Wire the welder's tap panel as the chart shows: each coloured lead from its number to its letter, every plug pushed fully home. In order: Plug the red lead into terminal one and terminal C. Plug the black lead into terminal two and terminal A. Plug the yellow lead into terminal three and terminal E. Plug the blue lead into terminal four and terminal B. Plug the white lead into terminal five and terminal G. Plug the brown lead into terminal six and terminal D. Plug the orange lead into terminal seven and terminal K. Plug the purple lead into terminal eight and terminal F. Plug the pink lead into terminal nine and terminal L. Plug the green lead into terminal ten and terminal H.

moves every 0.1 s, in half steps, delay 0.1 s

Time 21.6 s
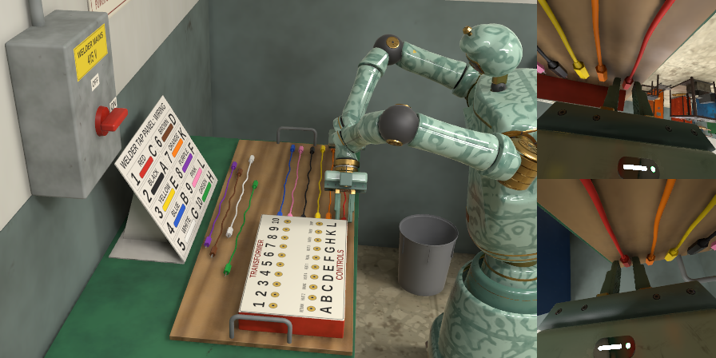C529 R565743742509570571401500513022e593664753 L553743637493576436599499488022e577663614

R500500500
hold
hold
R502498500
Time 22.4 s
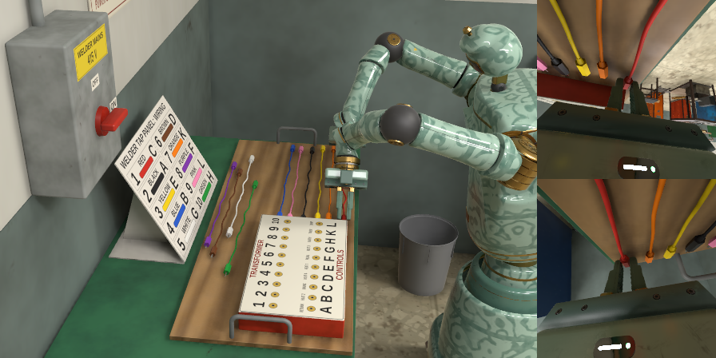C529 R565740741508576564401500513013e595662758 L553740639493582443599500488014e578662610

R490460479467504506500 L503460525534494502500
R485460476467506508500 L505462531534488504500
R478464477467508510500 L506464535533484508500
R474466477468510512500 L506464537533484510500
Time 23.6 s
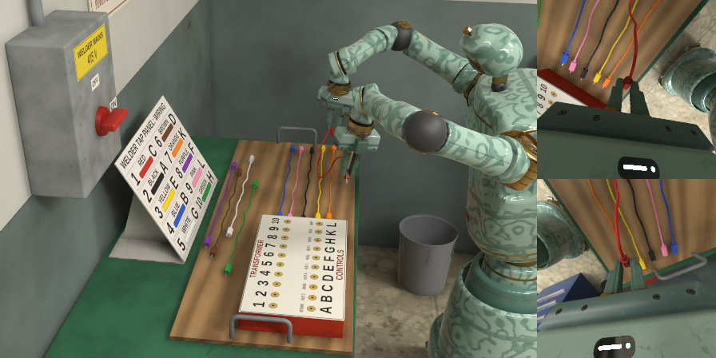C529 R550719727492600500406492533013e605661778 L556719661481598506595516527014e586656589

R469490470468510512500 L507492547533484512500
R469494470466510512500 L507496545533482512500
R469496470466510514500 L507494547535482512500
R467496470466510514500 L508496549535484512500
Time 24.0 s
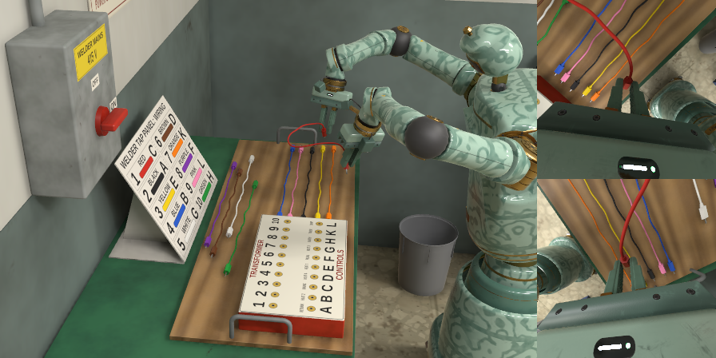C529 R543717720482596478409493541013e605666782 L557718671471592526589515543014e587658586

R467496468468510512500 L509496547533484512500
R467496470468508512500 L507494547533482512500
R469496470468508514500 L507496547535482512500
R469496470466510512500 L507496547533482512500
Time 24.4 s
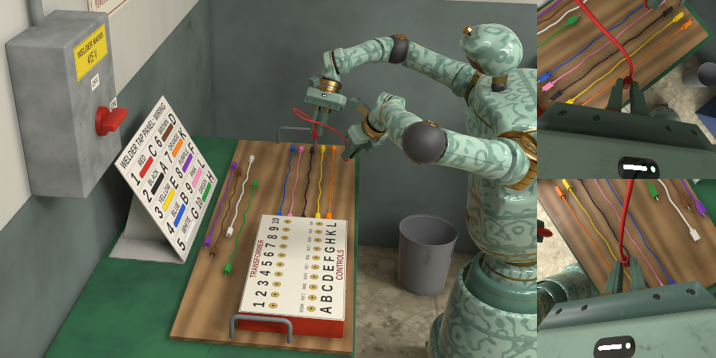C529 R535717713470584456413495549013e605676786 L558717682457578545580509559014e585662586

R471496471468510512500 L507496545531484512500
R473496473471508511500 L505496543529486509500
R480496478479506510500 L505496531523490507500
R488498484485504506500 L504496519515492506500
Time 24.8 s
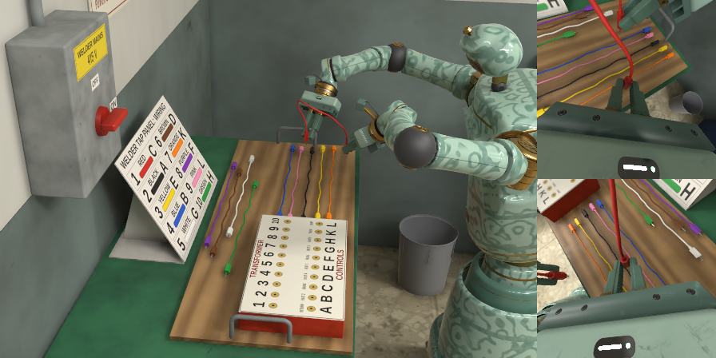C529 R530716708462572443416499555013e605681787 L559716691448566554573502568014e582666589

L503498508
hold
hold
hold
B500502501
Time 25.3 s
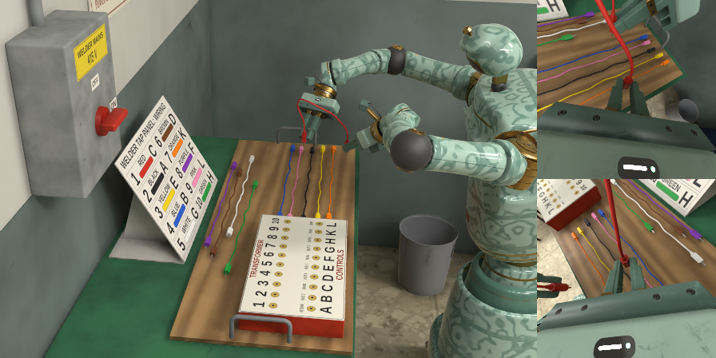C529 R529716707460569440417500556013e605684787 L559716692445562556572500570014e581668591

B502509505
R500498498 B504519510
B506529515
B508538519
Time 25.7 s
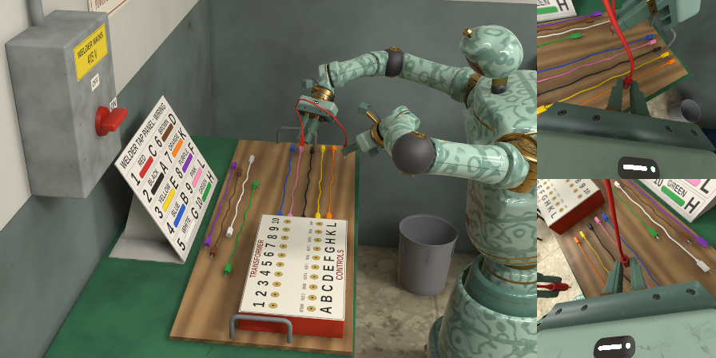C529 R526716698461569439416500554013e602684782 L557716685444563554570500571014e581668585

B510546523
B511554527
B511560531
B512564533
